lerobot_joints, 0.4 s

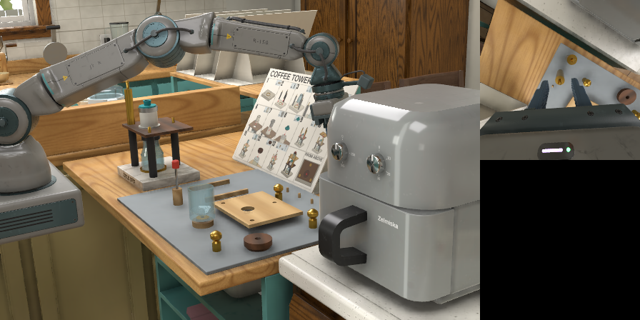R joints 23 62 -28 42 22 70 15, 672 -409 1050, 10 -15 -98, -82 -57 0, 40. Torso joints 600. Base. Camera -153 -1482 1422, 46 85 -27, 87 -48 -5
{"j1.pos": 23.2, "j2.pos": 62.2, "j3.pos": -27.7, "j4.pos": 41.9, "j5.pos": 21.8, "j6.pos": 69.9, "j7.pos": 14.8, "grip.pos": 37, "t1.pos": 599.7, "forward.pos": 0.0, "left.pos": 0.0, "turn_left.pos": 0.0}

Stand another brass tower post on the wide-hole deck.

{"j1.pos": 22.9, "j2.pos": 63.4, "j3.pos": -27.3, "j4.pos": 43.3, "j5.pos": 21.9, "j6.pos": 67.3, "j7.pos": 14.7, "grip.pos": 37, "t1.pos": 599.6, "forward.pos": 0.0, "left.pos": 0.1, "turn_left.pos": 0.0}
